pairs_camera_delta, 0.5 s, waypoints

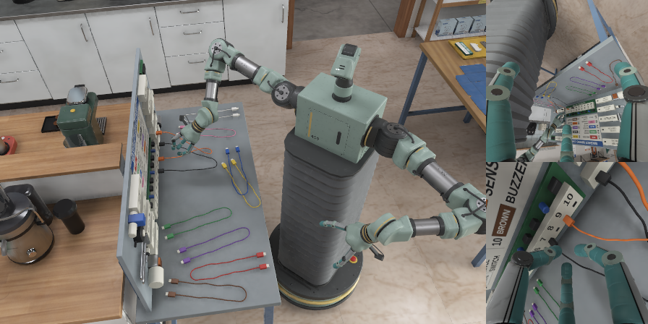R -303 -61 1857, -64 60 47, 74 31 60, 24, tips 0 -18 147, 18 11 147, -18 10 146. L 327 270 1363, -37 32 87, -22 88 -42, 142, tips 0 82 147, 71 -41 147, -71 -41 147. Base. Camera 1491, -4 -67 -74

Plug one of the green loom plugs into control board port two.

R: position x=+20 y=+169 z=-96 rotation rx=+1.1 ry=-1.4 rz=-7.3 thumb thumb_x=+0 thumb_y=+0 thumb_z=+0 index index_x=+0 index_y=+0 index_z=+0 middle middle_x=+0 middle_y=+0 middle_z=+0 | L: position x=+0 y=+0 z=+0 rotation rx=+0.0 ry=-0.1 rz=+0.0
